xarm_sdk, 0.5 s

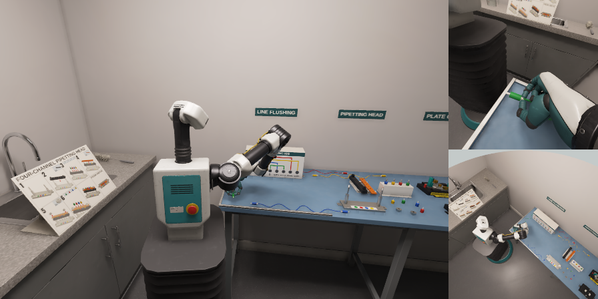R 325 -234 33, -45 7 -89, 12 99 2, 0, tips 18 36 106, 19 53 107, 7 44 67, -10 41 60, -21 40 54. Base. Camera -821 -113 746, 94 -6 -34, -6 -100 0
arm.set_servo_cartesian([324.6, -233.7, 33.4, 178.5, -27.4, 174.1])
arm.set_gripper_position(0)
arm.move_thumb(17.7, 35.7, 105.7)
arm.move_index(19.0, 53.5, 107.3)
arm.move_middle(6.7, 43.6, 67.5)
arm.move_ring(-9.7, 40.8, 60.1)
arm.move_little(-21.3, 40.3, 54.2)
base.move(0.0, 0.0, 0.0)

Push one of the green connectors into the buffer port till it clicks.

arm.set_servo_cartesian([287.5, -233.3, 119.7, 174.7, -31.3, 190.8])
arm.move_thumb(17.8, 38.0, 104.9)
arm.move_index(19.0, 50.5, 106.3)
arm.move_middle(6.6, 43.5, 67.3)
arm.move_ring(-9.8, 41.0, 60.0)
arm.move_little(-20.9, 40.3, 54.1)
base.move(0.1, -0.1, 0.0)
